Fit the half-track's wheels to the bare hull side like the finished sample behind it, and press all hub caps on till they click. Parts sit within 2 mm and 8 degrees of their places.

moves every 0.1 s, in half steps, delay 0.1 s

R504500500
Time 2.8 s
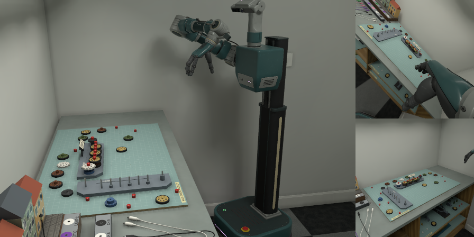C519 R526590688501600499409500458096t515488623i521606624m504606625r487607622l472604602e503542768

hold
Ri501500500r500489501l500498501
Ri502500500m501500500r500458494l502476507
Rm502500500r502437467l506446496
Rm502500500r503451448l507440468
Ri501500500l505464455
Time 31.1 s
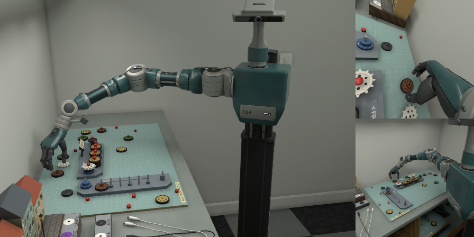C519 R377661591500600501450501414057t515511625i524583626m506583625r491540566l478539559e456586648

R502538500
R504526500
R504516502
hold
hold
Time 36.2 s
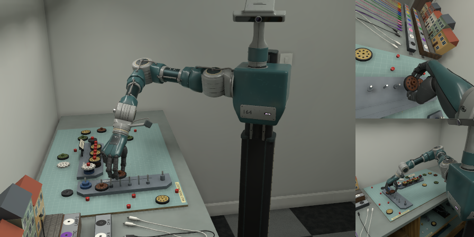C519 R443655560500600501465500406043t514517624i524575625m506574625r490542559l478540553e462581660

R502510500t501506500i500496500m500498500
R502512500
hold
hold
R502500502
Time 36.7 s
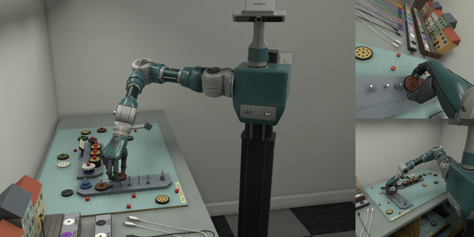C519 R443657559500600501465500406043t515516625i524575626m506574625r490542559l478540553e462581659

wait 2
R504512502
R504524502
R504536500
R502534500
R502526500
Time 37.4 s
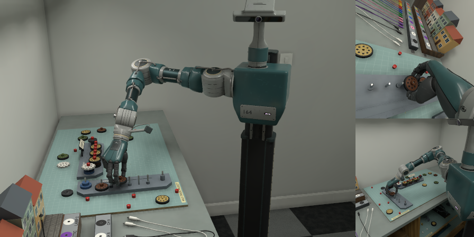C519 R443661560500600501465501406043t515517625i524575626m506574625r490542559l478540553e461582658

R502516500t502506499m500498499
hold
R504502502
R504500502
hold
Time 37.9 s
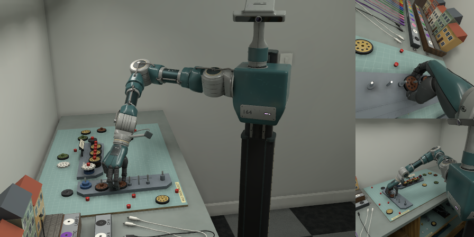C519 R443665560500600500465500406043t516516624i524575626m506574625r490542559l478540553e460582656

hold
Rt500503500i500498500m500499500
R502502500t500501500i500500501m500500501
Rt500499500i500501500m500501500
R502500500t500498500i500502500m500502500
Rt500498500i500503500m500503500
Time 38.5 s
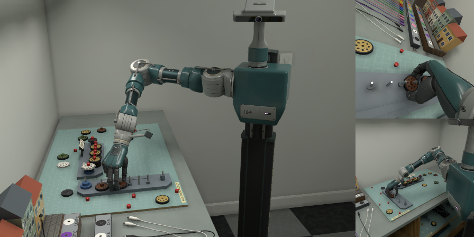C519 R443665560500600500465500406045t515515625i524576626m506575625r490542559l478540553e460582656

R502492500t500497500i500504500m500503500
R504466500t500495500i500508500m500506500r500500502l500500502e507500516
R502440502t500497500r500499505l501498503e512500523
R501432510i500503500m500504500l501498503
R494442523500502500500r500498503l501499503
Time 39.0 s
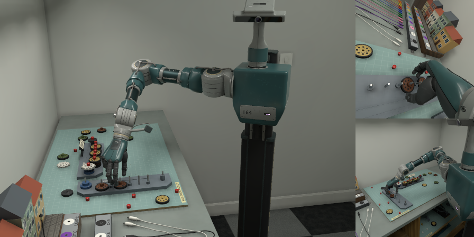C519 R443658560500600500465500406057t515511625i524583626m506582625r490541562l479539556e461582659

R480464552500508500500r500500502l500500502
R466478581500512500500i500499500r500500502
R458490603500516500500l500500501
R456494610500518500500l500500501
R456496612500520500500e559482562
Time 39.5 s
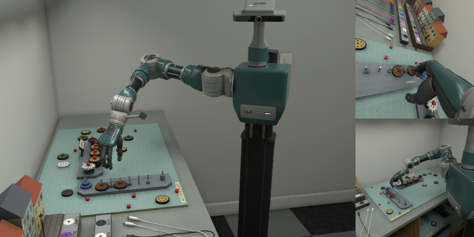C519 R435651577500600501457500410057t515510625i524583626m506583625r490540565l479539559e470578671

R456496612500522500500r500500501e558486556
R458496611500522502500e556490548
R460498611500524500500e556492546
R460498611500524500500e551498538
R460500611502526500500e547500533
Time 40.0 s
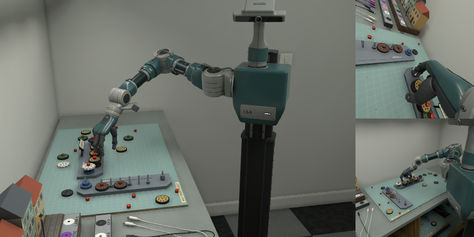C519 R425650605500600500440500420057t515510625i524583626m506583625r490540566l479539559e485574685

R462500611502526500500
R464500613502526500500
R466498613500526500500
R468498613500528500500
R468500613500528500500
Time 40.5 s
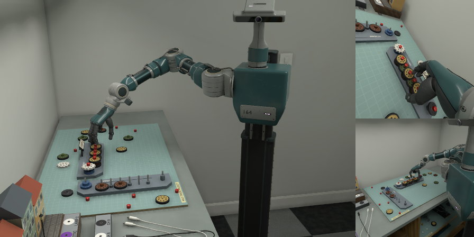C519 R415649634500600501424500435057t515510625i524583626m506583625r490540566l479539559e496574692

R468500613502526500500
R470500613502526500500
R472500612502526500500
R474502614502526502500
R474504614500524502500
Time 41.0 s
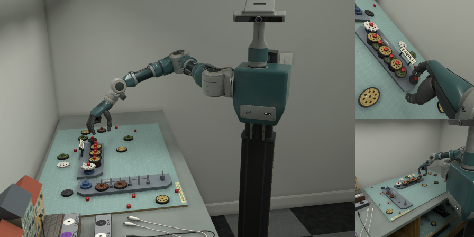C519 R407650663500600501411501454057t515510625i524583626m506583625r490540566l479539559e503577696

R476510614500524500500
R478516612502522500500
R478520612502522500500
R480520612502520500500
R482518610502518500500
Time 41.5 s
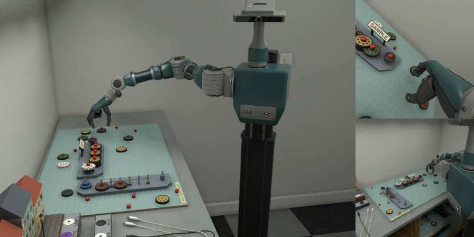C519 R401653692500600501404500473057t515510625i524583626m506583625r490540566l479539559e504585697

R484518602502516502500
R488518583502512502500
R492518559502508500500
R496512530
hold
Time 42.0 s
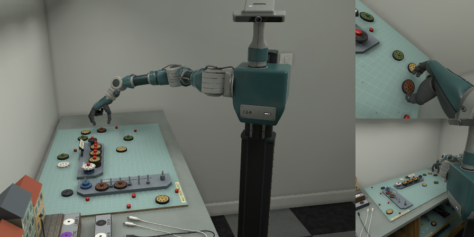C519 R398657713500600501402500483057t515510625i524583626m506583625r490540566l479539559e499594694

hold
hold
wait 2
R502498494
hold
hold
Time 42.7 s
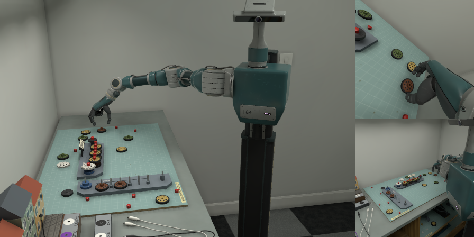C519 R398658714501600502401501483057t515510625i524583626m506583625r490540566l479539559e498595693

hold
R500514502
R498532504
R498542502
R500538498
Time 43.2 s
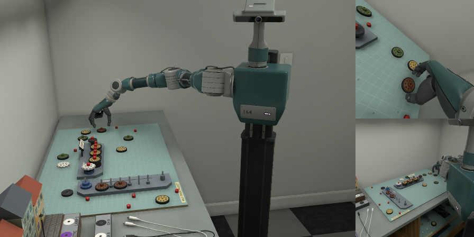C519 R397662715501600502401501483057t515510625i524583626m506583625r490540566l479539559e496597692

R502526498
R504516498500500502500
hold
R504502496
hold
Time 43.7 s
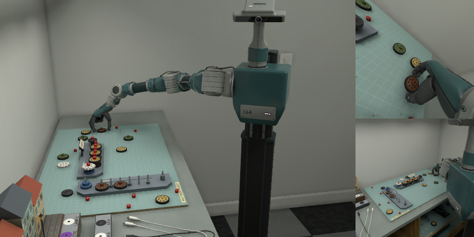C519 R397668715500600502401500483057t515510625i524583626m506583625r490540566l479539559e495601691

R502500496
Rt500501500
Rt500506500i500495500m500495500
Rt500510500i500490500
Rt500510500i500495500m500495500
Rt500504500i499494500m500495500
Rt500499500i499498500m500495500
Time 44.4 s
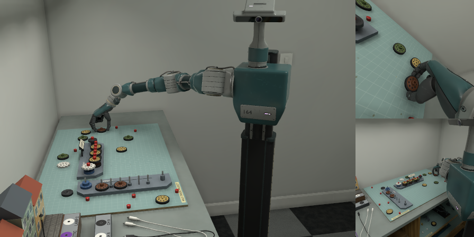C519 R397668715500600502401500483046t515516625i524577626m506577625r490540566l479539559e495601691

Rt500503499i499496499m500499499r500500499
Rt501507499i500496499r500500497l500501498
Rt501508499l501500497
Rm500499500r500500497l501501497
Rr500500497l501501498
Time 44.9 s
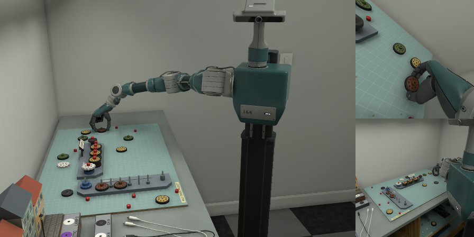C519 R397668715500600502401500483045t515516624i524575625m506576625r490540563l479539557e495602691

hold
Rr499501498l500501498
hold
R502496496
R502474494r500501499
R503452490e503466508
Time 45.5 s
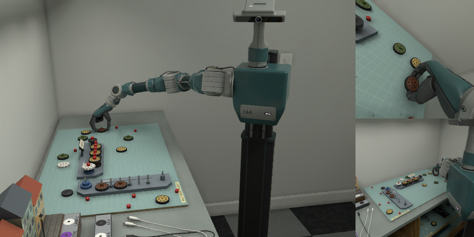C519 R397667715500600502401500483044t515516624i524575625m506576625r490541560l479541554e495601691

R508442467500496500500
R512450441500492500500
R513464411500488500500
R516470396500486500500
R520474386500484500500
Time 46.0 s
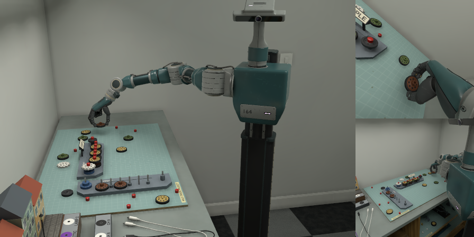C519 R399656702500600502403500477044t515516624i524575625m506576625r490542560l479541554e501591695

R522474386500482500500
R524476386500480500500
R526476386498478500500
R528480386498476498500e496470496
R530484387500476498500e492474495
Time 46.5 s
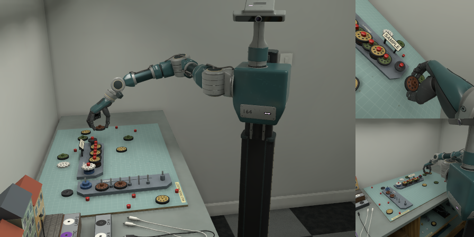C519 R404650674499600502408500461044t515516624i524575625m506576625r490542560l479541554e505582697

R534492387500474500500e487480493
R536496387500474500500e485492493
R538500387498474500500e481494491
R540500387500474500500e477496490
R542500389500472500500e475494488
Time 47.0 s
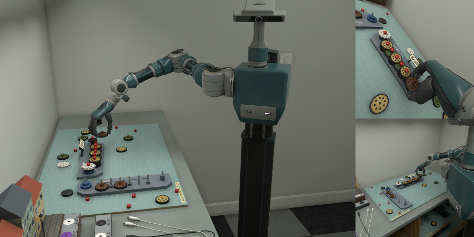C519 R412649647499600502419500442044t515516624i524575625m506576625r490542560l479541554e502576696

R544498390500472500500
R546500392498472500500
R550500392498472500500
R552500394500474500500
R554500394500474500500
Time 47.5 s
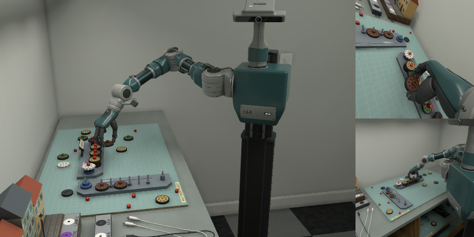C519 R424650620499600501435500424044t515516624i524575625m506576625r490542560l479541554e496573692

R556502396500474500500e456506473
R558502395500474498500e454512471
R561502397500476498500e451512468
R563502399500476500500e449512462
R565502401498478500500e449514460
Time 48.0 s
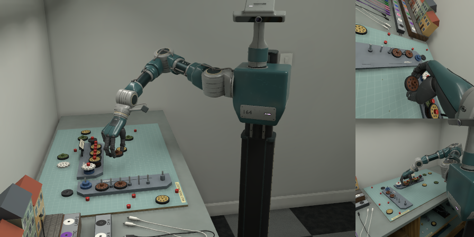C519 R438651595499600501453501412044t515516624i524575625m506576625r490542560l479541554e485573685

R565500403498478500500e446520452
R569500405500480500500
R569502407500482500500
R566502417500486500500
R557504430500488500500
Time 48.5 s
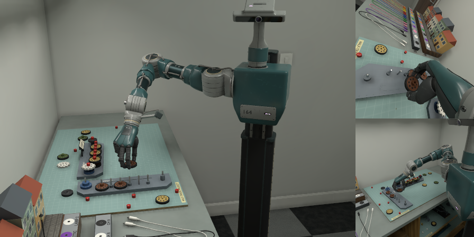C519 R454651571499600501469501405044t515516624i524575625m506576625r490542560l479541554e472578673

R541512453498492500500
R524524474498496500500
R511520491500498500500t499506500m500498500r500500499
hold
hold
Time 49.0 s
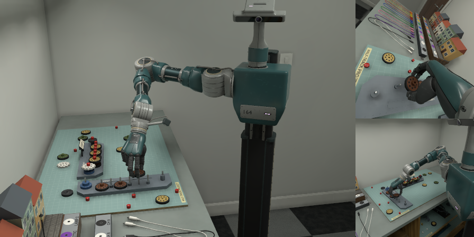C519 R461655562499600501474500404044t514516624i524575625m506576625r490542559l479541554e464581664

hold
hold
Rt502506499
R502500502
R502500504
R502500504
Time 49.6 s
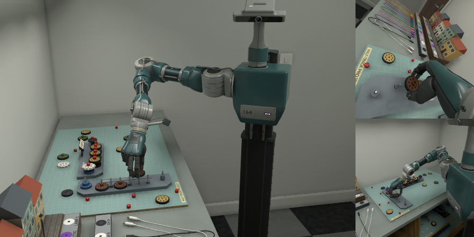C519 R461655562499600501474500404044t515516624i524575625m506576625r490542559l479541554e464581664

hold
hold
R504502500500500502500
R504504500500500504500
R504510500500500504500
R504512502
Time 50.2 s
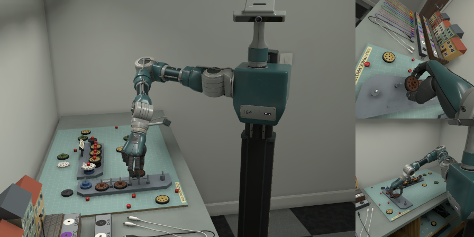C519 R461655563498600501474500404044t515516624i524575625m506576625r490542559l479541554e464581664

R502510502
hold
R502500500
hold
hold
R504512500
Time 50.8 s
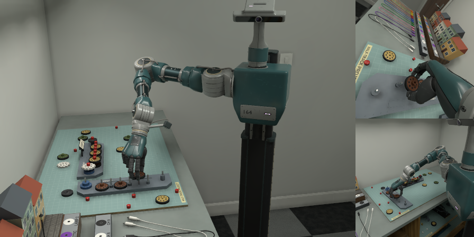C519 R461657563497600501474500404044t515516624i524575625m506576625r490542559l479541554e464581663

R504524500
R502534500
R502534500
R502526500
R504516502
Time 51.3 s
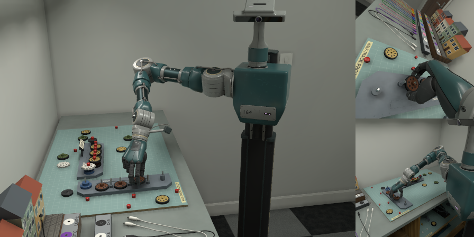C519 R461663563497600501474500404044t515516624i524575625m506576625r490542559l479541554e463581661

hold
hold
R502500500
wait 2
Rt500503500i500498500m500499500
R502500502t499500500i500499500m500499500
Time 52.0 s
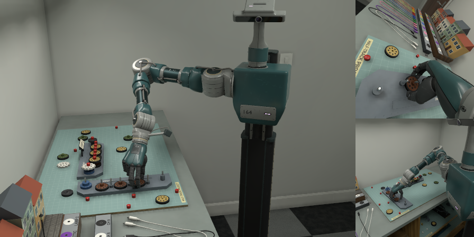C519 R461665563497600501474500404044t515516624i524575625m506576625r490542559l479541554e462582660

Rt500499500i500501500m500501500
R502498500t500498500i500502500m500502500
Rt500498500i500503500m500503500
R502492500t500497500i500503500m500503500
R504468500t500496500i500505500m500504500r500500502l500500502e509502517
R502442502r500499505l500498503
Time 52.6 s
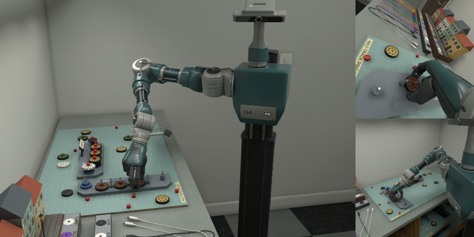C519 R461665563497600501474500404051t515513624i524579626m506579625r490542559l479541554e462582660

R496432506i499503500m500502500
R485442515500502500500i499501500r500499503l501499503
R458462533500506500500r500500502l500500502
R434476551500510500500r500500502l500500502
R415486565500514500500
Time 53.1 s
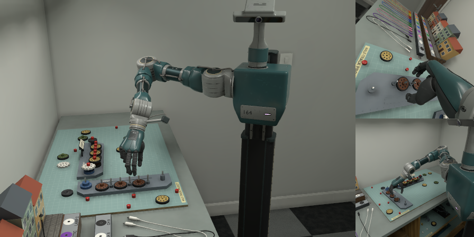C519 R457652566497600501472500404057t515510624i524583626m506582625r490540564l479539558e467580667

R411492571500516500500e535488541
R409494571500518500500
R409494571498520500500
R409494569500520500500
R409494571500522500500e513502513
